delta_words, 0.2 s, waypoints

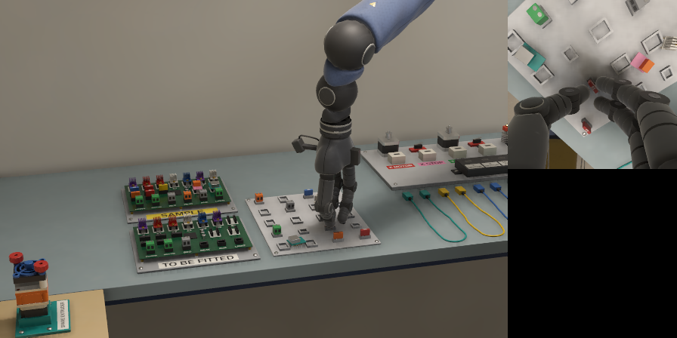R 151 740 1514, 1 100 5, 44 -5 90, 6, tips 0 -15 177, 15 14 178, -15 13 178. Base. Camera 774, 0 39 92, 100 1 0

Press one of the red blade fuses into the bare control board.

R down 5 close 1t500500500i500500500m500499500 B500500500
